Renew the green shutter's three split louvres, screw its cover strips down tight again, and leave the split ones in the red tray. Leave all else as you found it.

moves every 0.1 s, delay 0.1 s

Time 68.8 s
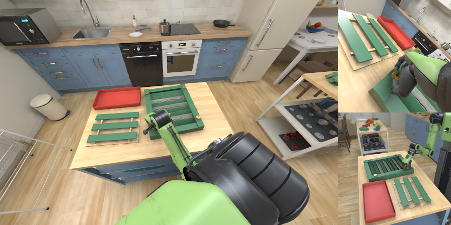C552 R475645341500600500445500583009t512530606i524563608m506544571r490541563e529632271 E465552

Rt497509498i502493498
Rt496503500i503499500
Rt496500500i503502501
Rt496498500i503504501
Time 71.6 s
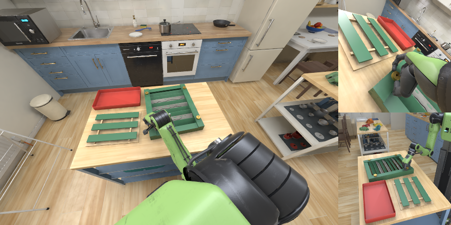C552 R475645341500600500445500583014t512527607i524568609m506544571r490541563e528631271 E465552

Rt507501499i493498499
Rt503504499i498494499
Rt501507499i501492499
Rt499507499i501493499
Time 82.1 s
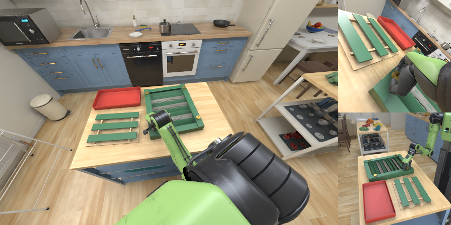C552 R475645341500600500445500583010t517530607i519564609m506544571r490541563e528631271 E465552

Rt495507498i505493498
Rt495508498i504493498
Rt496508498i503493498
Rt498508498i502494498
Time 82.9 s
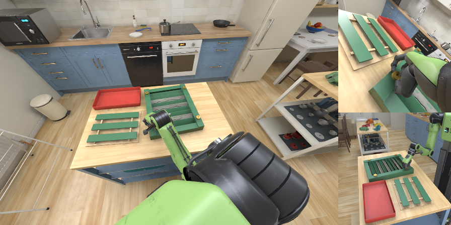C552 R475645341500600500444500583006t505532606i530561608m506544571r490541563e528632271 E465552

Rt506496500i495506500
Rt512496500i489506500
Rt513497500i487504500
Rt510500500i492500500
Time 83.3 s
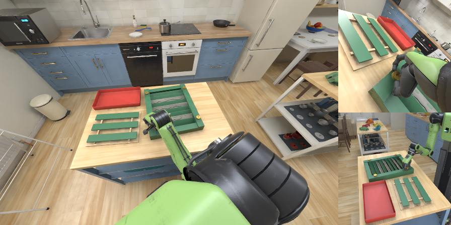C552 R475645341500600500445500583015t513527606i523569608m506544571r490541563e528631271 E465552

Rt505503499i497496499
Rt501506499i500492499
Rt500507499i501492499
Rt499505499i501494499
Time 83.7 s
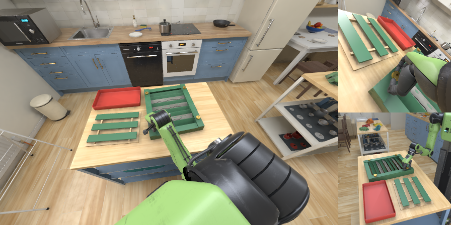C552 R475645341500600500445500583010t519529606i518565608m506544571r490541563e528631271 E465552

Rt498505498
Rt497505498i502495498
Rt497505498i503495498
Rt496505499i503494498
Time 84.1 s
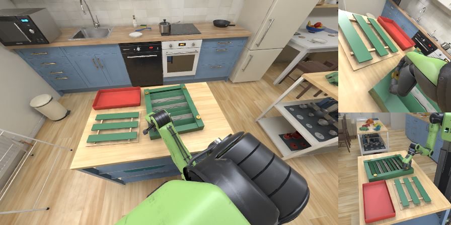C552 R475645341500600500445500583010t517530606i519564608m506544571r490541563e528632271 E465552

Rt496506498i503494498
Ri503494498
Rt498507498
hold
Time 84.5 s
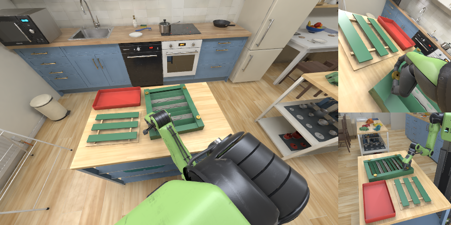C552 R475645341500600500444500583008t511530606i524562608m506544571r490541563e528632271 E465552

Rt498499500i502502500
Rt498498500i503504500
Rt499497500i502505500
Rt502497500i498504500
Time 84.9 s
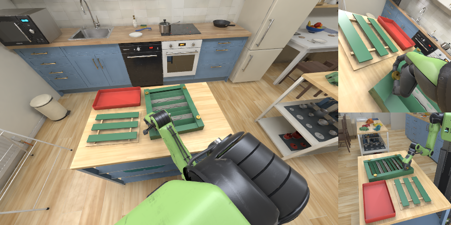C552 R475645341500600500444500583010t509529606i527565608m506544571r490541563e528631271 E465552

Rt507498500i494503500
Rt510498500i491502500
Rt508500500i493500500
Rt504502499i496497499
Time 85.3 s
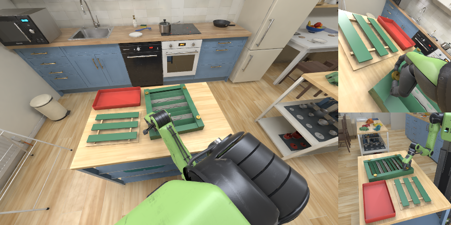C552 R475645341500600500445500583015t517526606i520569608m506544571r490541563e528631271 E465552

Rt501505499i499494499
Rt500507499i501492499
Rt499506499i501493499
hold
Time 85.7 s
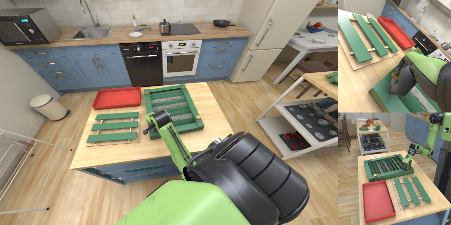C552 R475645341500600500445500583010t519529606i518565608m506544571r490541563e528631271 E465552

hold
Rt499505498
Ri501495498
Ri502495498
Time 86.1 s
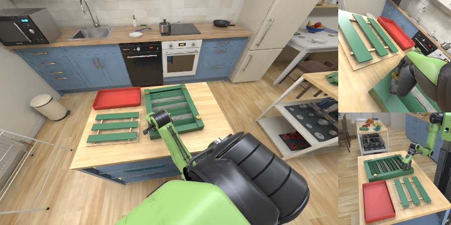C552 R475645341500600500445500583010t517530606i518564609m506544571r490541563e528631271 E465552

hold
Rt499505499
hold
Rt501504498
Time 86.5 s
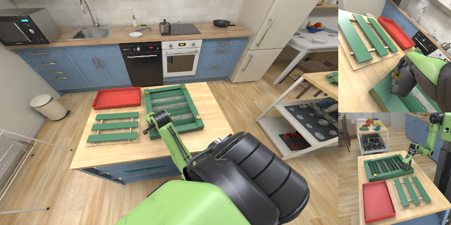C552 R475645341500600500445500583010t516530606i519564609m506544571r490541563e528631271 E465552

Rt501501499i500500499
Rt501498500i500504500
Rt500497500i500504500
Rt500497500i500503500
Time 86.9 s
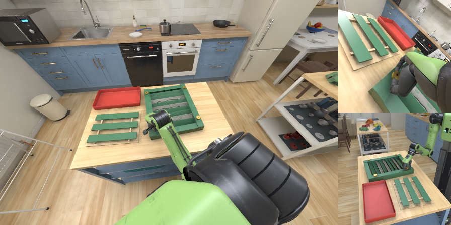C552 R475645341500600500444500583012t517529606i519567608m506544571r490541563e528632271 E465552

Rt501498500
Ri499501500
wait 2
Rt500498500i499500499m500499503r500499502
Rr500499503
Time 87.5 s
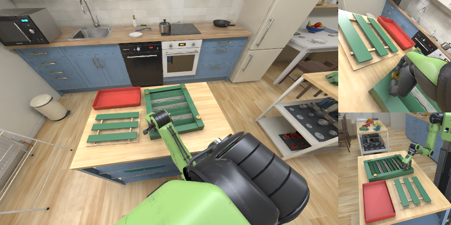C552 R475645341500600500445500583016t517526606i518569608m506544572r490541564e528631271 E465552

Rt500505500i500495500m500500502
Rt500505500i500495500
Ri500495500
Rt500498500i500499500
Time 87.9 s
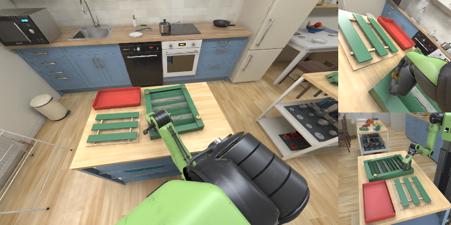C552 R475645341500600500445500583011t517528607i517565608m506544574r490540566e528631271 E465552

Rt500500499i501498499
Rt500503499i501496498m500500497r500500497
Rt500505498i501494497
R500498500m500500497r500500497
R500497500t501506498i501494498m500500497r500500497
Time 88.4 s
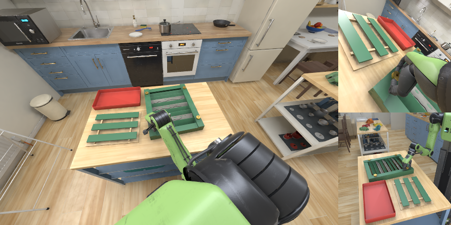C552 R475645341500600500445500583010t517529606i518564607m506544571r490540563e528631271 E465552

R500495500m500500497
R500494500m500500497r500500497
R500494500m500500497r500501497
R500494500
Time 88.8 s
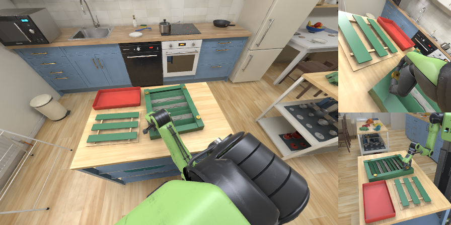C552 R475643341500600500445500583009t518530606i518564608m506544568r490540560e528631272 E465552

R500493500i501493497m500500497r500501498
R500493500
R500494500m500501497r500501498
R500494500
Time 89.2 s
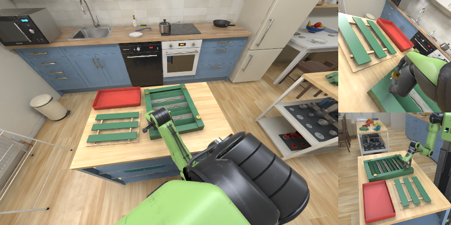C552 R475640341500600500445500583009t518530606i518564608m506544564r490541557e527631273 E465552

hold
R500498500
hold
hold
R500500498
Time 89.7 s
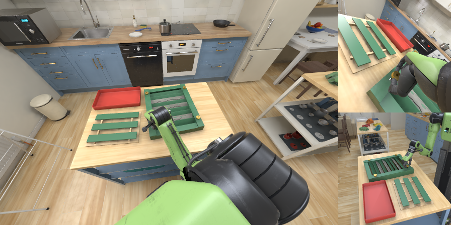C552 R475639341500600500445500583010t518530606i518564608m506545563r490542556e527631273 E465552

R502500491499501502500
R507500484498503503500
R520504482498506501500
R532507484499509500500
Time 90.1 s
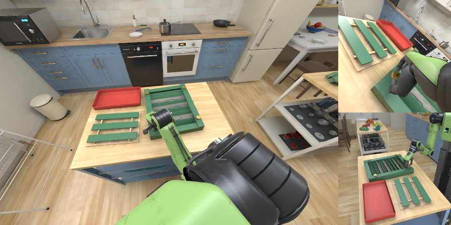C552 R479640336498600498448500586010t518530606i518564608m506545563r490542556e531632269 E465552

R540511491501511499500
R539512498502511498500
R525513501
R509513501
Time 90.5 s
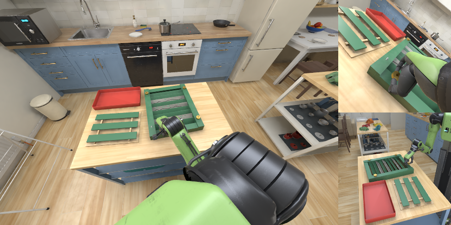C552 R492644334499600500460500592010t518530606i518564608m506545563r490542556e548631265 E465552

R501511500
R500507500
hold
R500501500t500504498i501495498r500501500
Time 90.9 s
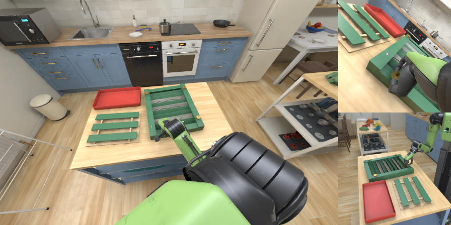C552 R493648334500600500460500592010t518530606i518564608m506545563r490542556e550631263 E465552

Rt500501499i500498499
Rt500499500i500501500r500499500
Rt500497500i500502500r500499500
Rt500496501i500503500
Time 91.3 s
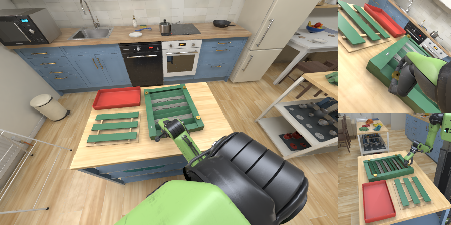C552 R493648334500600500460500592012t518528606i518566608m506545563r490542556e550631263 E465552

Rt499495500i499504500
Rt499493500i499507499m500499505r500499504
Ri499506500m500498507r500499505
Rm500498508r500499505
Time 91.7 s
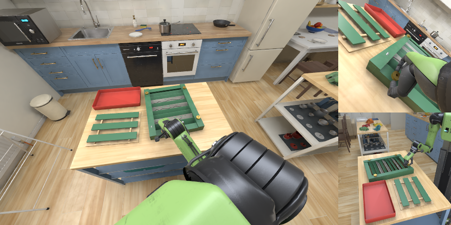C552 R493648334500600500460500592022t517521606i517572607m506543567r490541559e550631263 E465552

Rm500500506r500499506
Rm500501504
hold
R500500500
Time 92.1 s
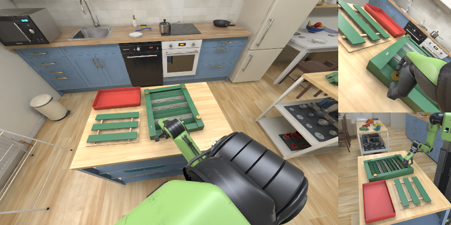C552 R493648334500600500460500592024t517520606i517574608m506544574r490540566e549631263 E465552

Rm500500501r500500501
hold
R500499500
R500496500
R500491500
R500486500
R501484502500502500500
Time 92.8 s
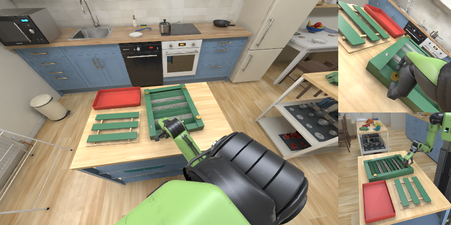C552 R493645334500600500460500592024t517520606i517574608m506544574r490540566e549631265 E465552

R507485513499508499500
R514488524499514499500
R517490530500517500500
R518491530500517500500
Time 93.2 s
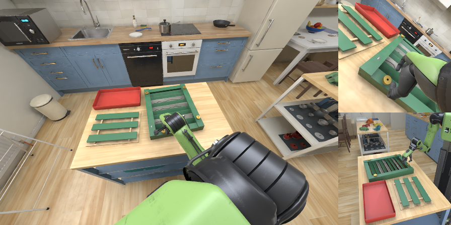C552 R497640340500600499473501596024t517520606i517574608m506544574r490540566e551629276 E465552

R518490529500517500500
R518489529500517500500
R518489530500517500500
R519490530500517499500
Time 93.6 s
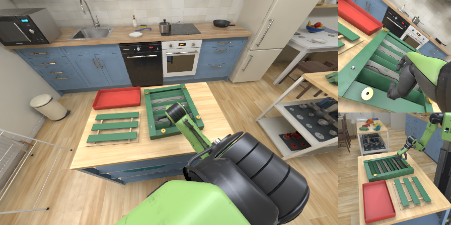C552 R504636352500600499498501600024t517520606i517574608m506544574r490540566e554625289 E465552

R517491526500515500500
R514492521501513500500
R509495512501507500500
hold
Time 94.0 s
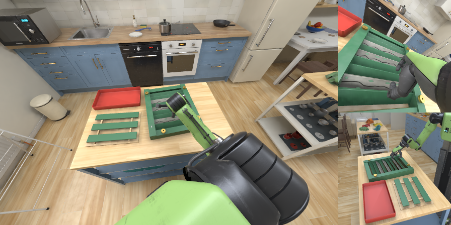C552 R510632362500600500518500598024t517520606i517574608m506544574r490540566e555621297 E465552

hold
R500500500500500500500
hold
B500500490
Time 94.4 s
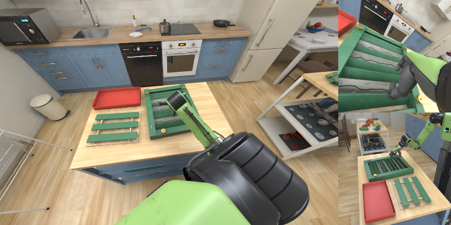C552 R510632363500600500519500598024t517520606i517574608m506544574r490540566e555621297 E465552

B500500474
R501500499 B500500455
B500500442
B500500436
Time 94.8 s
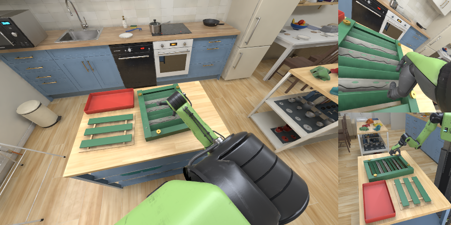C552 R511632363500600500519500598024t517520606i517574608m506544574r490540566e555621297 E465552

R501499500 B500500438
R500499500 B500500447
B500500462
R499500500 B500500482
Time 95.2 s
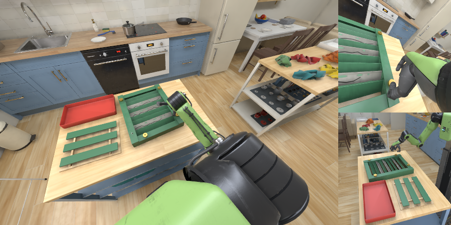C552 R510632363500600500519500598024t517520606i517574608m506544574r490540566e555621297 E465552

hold
R498500500
hold
hold
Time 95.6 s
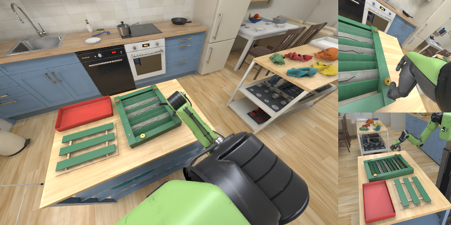C552 R510632363500600500519500598024t517520606i517574608m506544574r490540566e555621297 E465552

hold
R500510499500498500500
R500520498500496500500
R500525498500495500500
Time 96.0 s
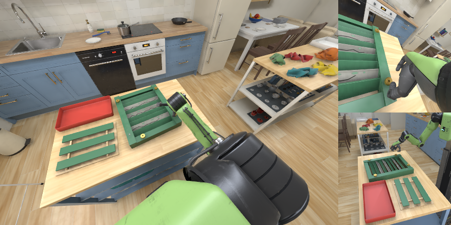C552 R510636362500600500516500599024t517520606i517574608m506544574r490540566e557622295 E465552

R500524499500496500500
R500520500500497500500
R499514500500497500500
R499508500
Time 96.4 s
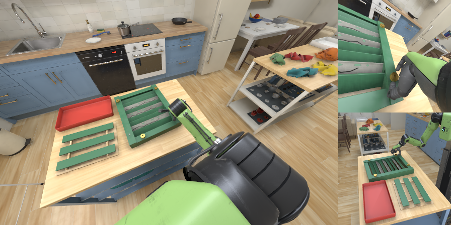C552 R510644362500600500511500599024t517520606i517574608m506544574r490540566e558623290 E465552

hold
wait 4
R501499500
hold
hold
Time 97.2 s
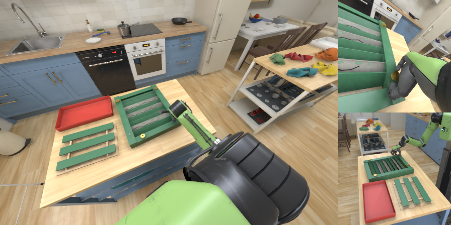C552 R510645362500600500510500599024t517520606i517574608m506544574r490540566e559623290 E465552

hold
Rt500505500i500495500
hold
Ri500495500
Rt500503500i501495500
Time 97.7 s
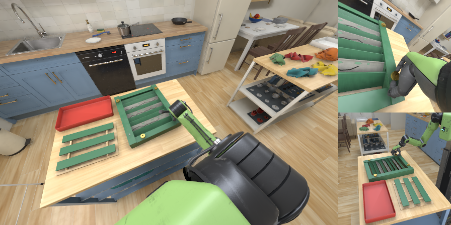C552 R510645362500600500511500599017t517524606i517569608m506544574r490540566e559623290 E465552

Ri501495500
Rt500502500i500495500
Rt501502500i500500499
R500500500t501503500i500501499
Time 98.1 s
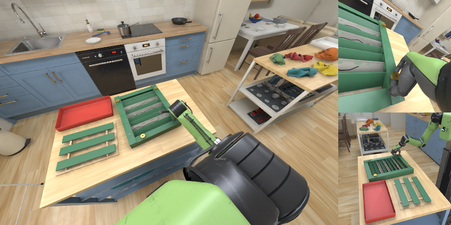C552 R510645362500600500511500599012t517527606i517565608m506544574r490540566e559623290 E465552

Rt500504500
Rt499500500i500498500
Rt500502499i501496499m500500498r500501498
Ri501495498m500500497r500500497
Rt501503498m500500497r500500497
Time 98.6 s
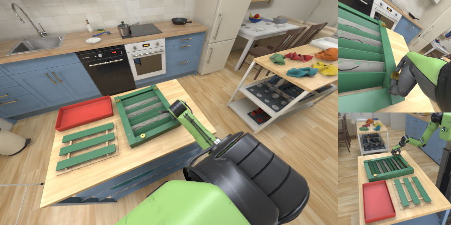C552 R510645362500600500511500599011t517529606i518565608m506544573r490540565e559623290 E465552

Ri500496499m500500497r500500497
Rm500500497r500500497
Rt500503499m500500497r500500497
Rm500500497r500500497
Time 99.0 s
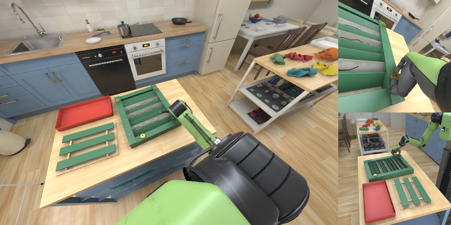C552 R510645362500600500510500599011t518529606i517565608m506544569r490540561e559623290 E465552

hold
Rm500500497r500501498
hold
hold
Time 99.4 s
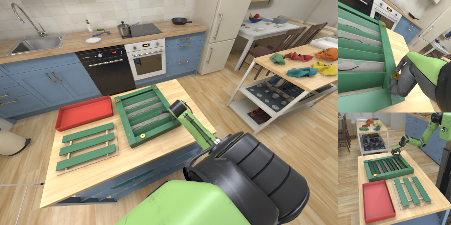C552 R510645362500600500510500599011t517529606i517565608m506544565r490541558e559623290 E465552

Rm500501499r500501499
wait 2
Rt500502499i500499499m500499502r500499502
Rt500498500i500504500m500499503
Rt500497500i500505500r500499503
Rm500500503r500500503
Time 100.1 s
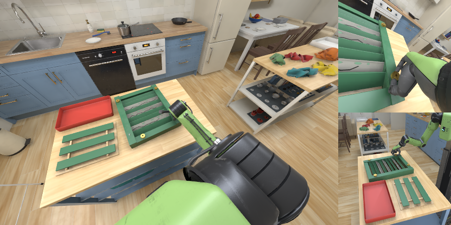C552 R510645362500600500510500599014t517527606i517568608m506544567r490541559e559623290 E465552

hold
Rm500500502r500500502
Rt500501500i500499500m500500502
Rt500503499i500496499
Rt500505499i500493499r500500501
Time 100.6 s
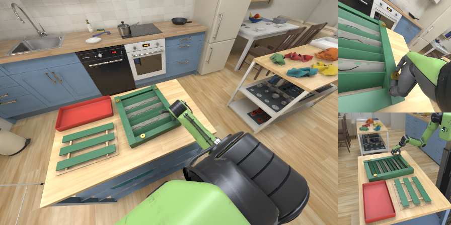C552 R510645362500600500511500599014t517527606i517569608m506543570r490541562e559623290 E465552

Rt500507499i501492499
Rt499506499i501494499m500500501
Ri502494499r500500501
Rt498505498i503494498
Rt496505498i504494498
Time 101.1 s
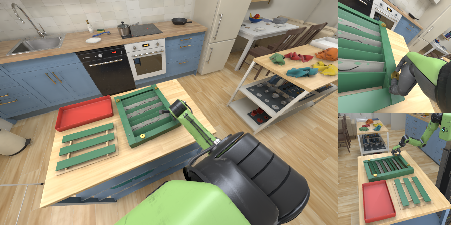C552 R510645362500600500511500599010t517530606i518565608m506543571r490541563e559623290 E465552

Rt495506498i504493497
Rt495507499i504493498
Rt496508498i503492498
Rt497508498i502492498
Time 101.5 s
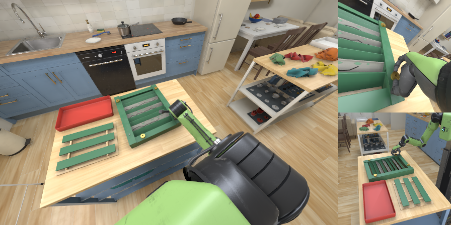C552 R510645362500600500511500599009t510530606i525564608m506543571r490541564e559623290 E465552

Rt499508498i501492498
R500501500500500500500t497502500i502499500
Rt496499500i503502500
Rt497497500i503504500
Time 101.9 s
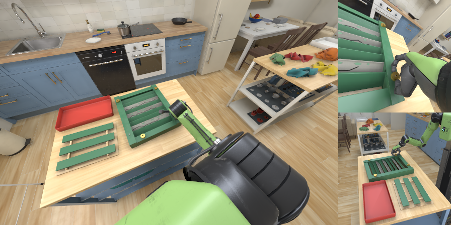C552 R510645362500600500511500599005t505532606i529561608m506543571r490541564e559623290 E465552

Rt502496500i500505500
R499500500t508496500i494505500
Rt512496500i489505500
Rt512497500i489503500m500500501
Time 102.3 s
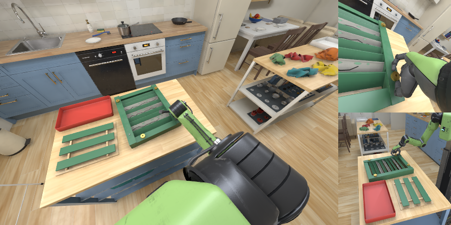C552 R510645362500600500511500599013t508528606i527568608m506543571r490541564e559623290 E465552

Rt507500499i493499499
Rt503504499i497495499
Rt501507498i500492498
Rt499507499i500492499
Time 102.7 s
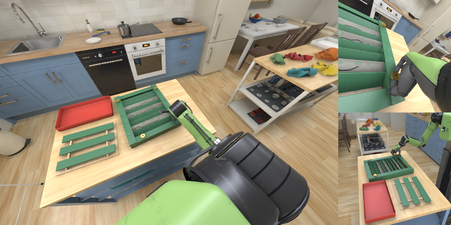C552 R510645362500600500511500599012t517528606i518566607m506543572r490541564e559623290 E465552

Ri501494499
Rt498505499i502494499
Rt497506498i503494498
Rt496506498i504494498
Rt496507498i505493497
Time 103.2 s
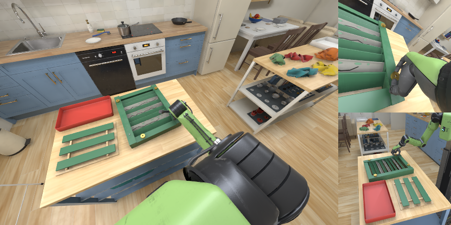C552 R510645362500600500511500599010t514529607i520565608m506543572r490541564e559623290 E465552

Rt496508498i505492498
Rt496508498
Rt498508498i501492498
Rt497502500i502498500
